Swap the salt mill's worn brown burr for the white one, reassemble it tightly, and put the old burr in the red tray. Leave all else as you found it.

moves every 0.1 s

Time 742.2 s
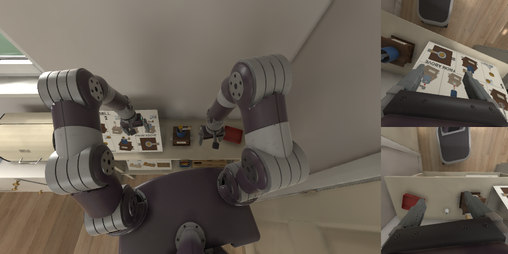C559 R526670330500600499402500480094e533548304 L429672346500600501402500480094e438557306

R500499499500500500460 L500499499500500500460
R506500505500505500460 L513501499500505500460
R515501514501513500460 L533505498500513500466
R522503520501519500486 L548508500499518500500
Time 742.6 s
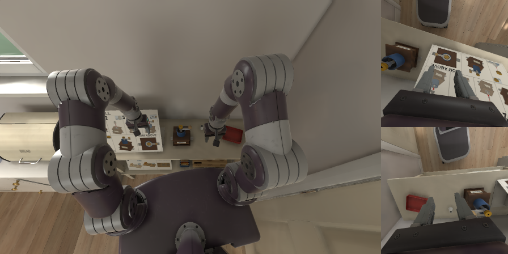C559 R530670335500600500400500492040e535549306 L439673346500600500400500491042e442558307

R524504521500520500500 L552508505500520500500
R524504521500520500500 L550509509500521500500
R523504521501520500500 L548509512500521499500
R523505521501520499500 L548509516500520499500
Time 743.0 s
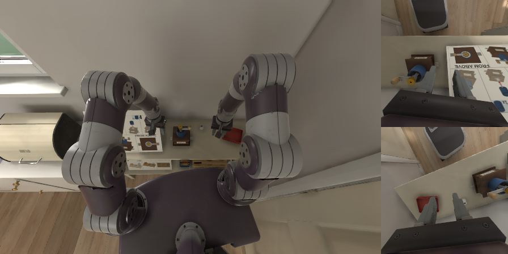C559 R539672344499600500402499521040e539552312 L459677351499600500402499521042e453562311

R522506521500520499500 L547508520501520499500
R522507520500520499500 L545508523501520499500
R522508520501520499500 L544508525500520499500
R520507518501520500500 L538508524500520499500
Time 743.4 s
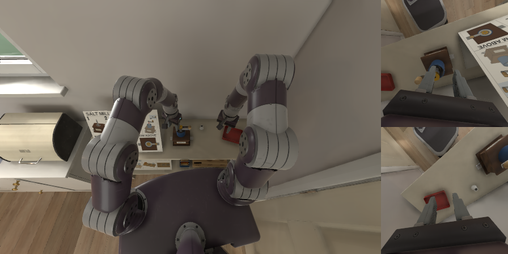C559 R548676352500600499413500549040e545556319 L478681361499600499413499548042e465570316

R516505515501520500500 L530506521501520499500
R510503509501526499500 L519503514501528498500
R503501503500533499500 L508501505500540498500
R499499499500538500500 L500500500500547499500
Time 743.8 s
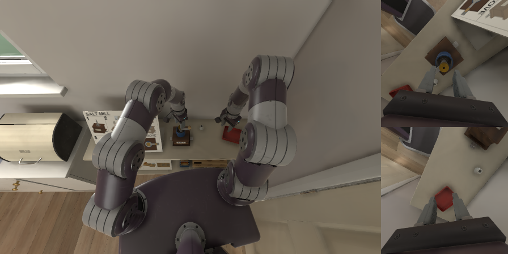C559 R552677356500600499440500580040e547559322 L485683365500600499445501583042e469576318

R499498498501539500500 L498499499501549499500
R500499498501540500500 L499499499501549499500
R500499499500540500500 L500499499500549499500
R499499499500529500500 L500499500500549500500
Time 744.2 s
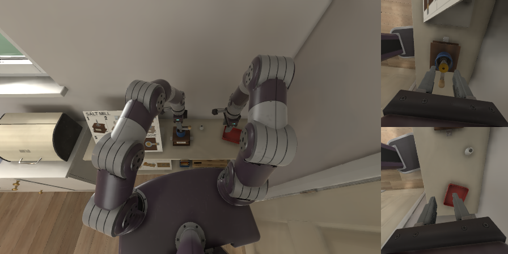C559 R552677356500600500493500600040e547559322 L485683366500600500514500599042e469576319

R499499499500513500500 L499499500501549500500
L499499498500549500500
R499499499 L499499498500549499500
L499499499500549499500
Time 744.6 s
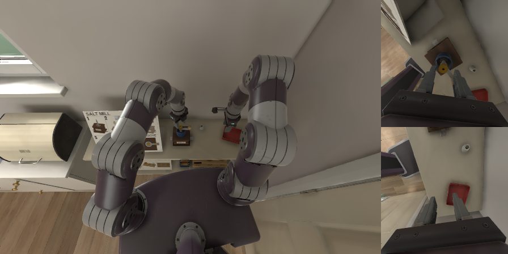C559 R552677356500600500499500600040e547559322 L485683366500600500576500565042e469576318

L499499499500549499500
L499499499500550500500
L499499499500549500500
L499499498500536499500
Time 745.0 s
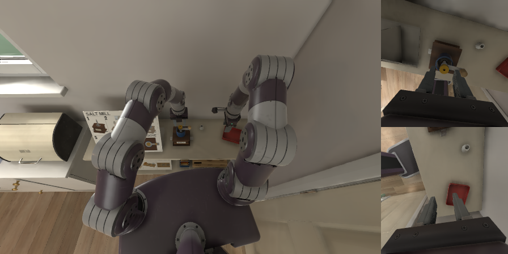C559 R552677356500600500499500600040e547559322 L485683366500600499600500500042e469576318

L499499498500517499500
hold
L500499499501500500500
hold
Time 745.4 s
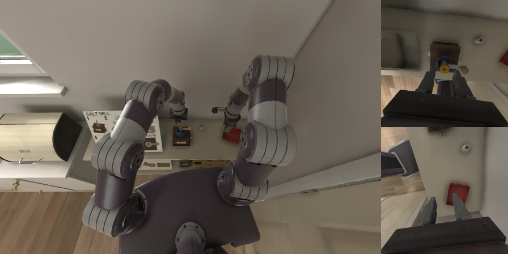C559 R552677356500600500499500600040e547559322 L485683366500600500600500492042e469576318

hold
L499499499
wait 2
R498498498 L498498498
hold
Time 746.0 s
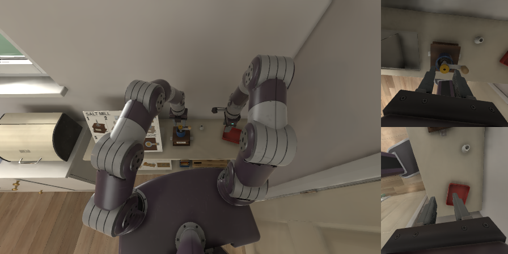C559 R552677356500600500499500600040e547559322 L484683365500600500600500492042e469576318

R499498498
hold
hold
L500506499
L500513498
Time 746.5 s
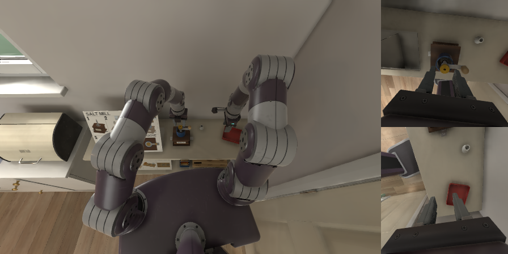C559 R552677356500600500499500600040e547559322 L485683366500600500600500492042e469576318

L500516498
L499515498
L499512499
L499508499
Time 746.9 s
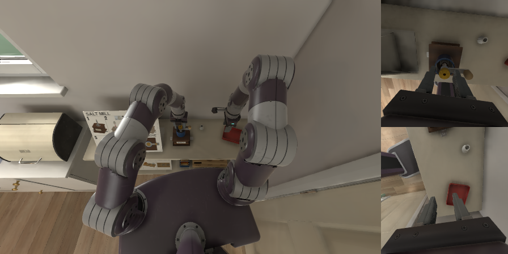C559 R552677356500600500499500600040e547559321 L485690365500600500600500492042e470581320

L499504498
hold
hold
L500499499500500500460
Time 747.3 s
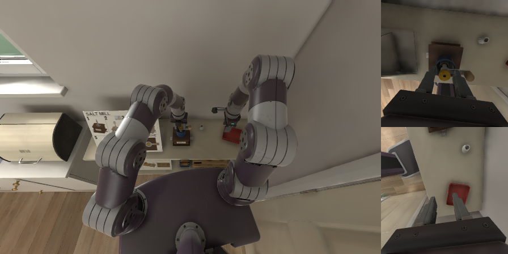C559 R552677356500600500499500600040e547559321 L485691365500600500600500492042e470581321

L500499499500500500460
L499499499500501500472
hold
L499499499500500500500
